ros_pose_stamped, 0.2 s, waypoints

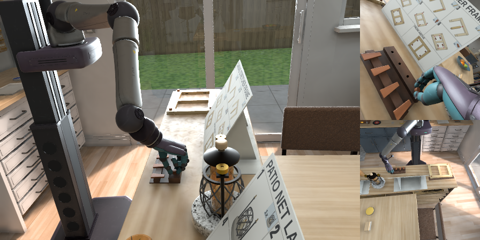R 463 -426 36, 0 0 -100, 94 35 0, 8, tips 15 34 125, 24 57 126, 6 58 126, -10 40 66, -22 39 60. Base. Camera 518 -1178 552, -3 91 -42, 100 0 -7
pose: {position: {x: 0.4629, y: -0.4263, z: 0.0358}, orientation: {x: -0.570, y: -0.822, z: 0.002, w: 0.001}}
gripper: {position: 0.0079}
thumb: {thumb_x: 0.0149, thumb_y: 0.0343, thumb_z: 0.1252}
index: {index_x: 0.0240, index_y: 0.0569, index_z: 0.1257}
middle: {middle_x: 0.0062, middle_y: 0.0575, middle_z: 0.1259}
ring: {ring_x: -0.0099, ring_y: 0.0403, ring_z: 0.0664}
little: {little_x: -0.0216, little_y: 0.0388, little_z: 0.0598}
base: {forward: 0.0000, left: 0.0000, turn_left: 0.000}

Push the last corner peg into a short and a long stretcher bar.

pose: {position: {x: 0.4634, y: -0.4264, z: 0.0350}, orientation: {x: -0.570, y: -0.822, z: -0.001, w: -0.003}}
gripper: {position: 0.0000}
thumb: {thumb_x: 0.0165, thumb_y: 0.0496, thumb_z: 0.1196}
index: {index_x: 0.0226, index_y: 0.0509, index_z: 0.1233}
middle: {middle_x: 0.0063, middle_y: 0.0510, middle_z: 0.1224}
ring: {ring_x: -0.0099, ring_y: 0.0403, ring_z: 0.0634}
little: {little_x: -0.0206, little_y: 0.0388, little_z: 0.0568}
base: {forward: 0.0004, left: 0.0006, turn_left: 0.000}
